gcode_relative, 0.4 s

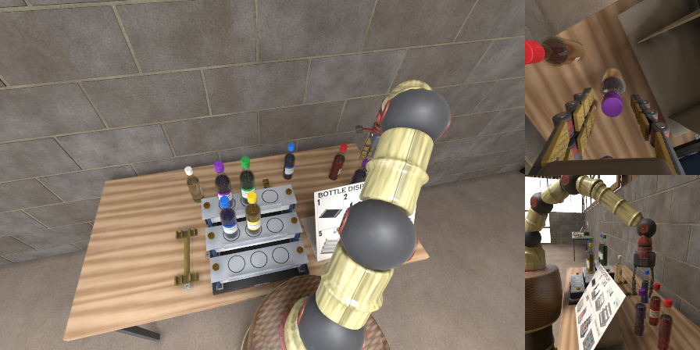R 420 -583 962, 0 0 -100, -75 66 -1, 54. Base. Camera 43 145 1716, 55 -31 -77, -50 -87 0

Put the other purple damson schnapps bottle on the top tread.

G91 G1 X-0.3 Y0.9 Z0.7 A0.1 B0.1 C0.0 S15.9
